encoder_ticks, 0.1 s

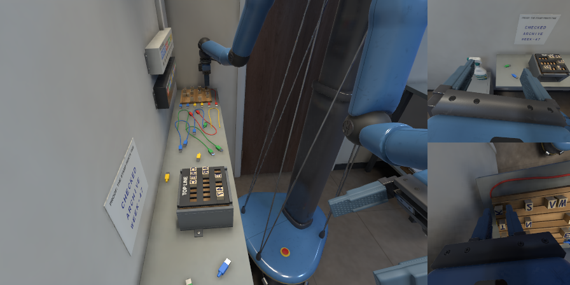R joints 84 19 77 -2 -92 -64, 125 -697 58, -2 -6 -100, 35 94 -7, 30. L joints 67 2 119 67 -101 109, 402 455 292, 84 -33 -42, -43 -89 -16, 94. Torso joints 803. Base. Camera 620 515 552, -32 -74 -59, -91 42 -3
3002,2260,2926,2029,998,1323,30,2809,2068,3402,2815,898,3287,94,803,0,0,2048

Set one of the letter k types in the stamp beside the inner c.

3002,2261,2911,2029,1011,1324,30,2809,2068,3402,2815,898,3287,94,803,0,0,2048
